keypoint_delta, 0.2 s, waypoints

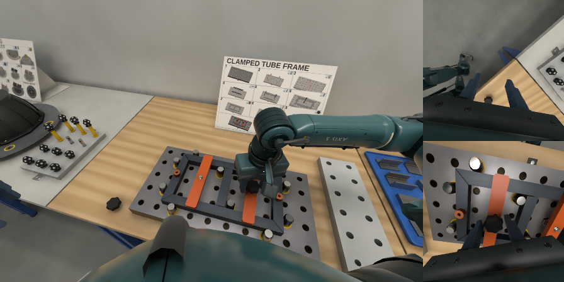R 113 407 232, 0 100 0, -99 0 -14, 47. L -447 356 149, 0 100 1, -31 -1 95, 54. Base. Head -11 45. Camera 1349, 0 71 71, 100 0 0

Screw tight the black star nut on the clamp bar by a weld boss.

R500500500488500529511500471 L500500500 E499500
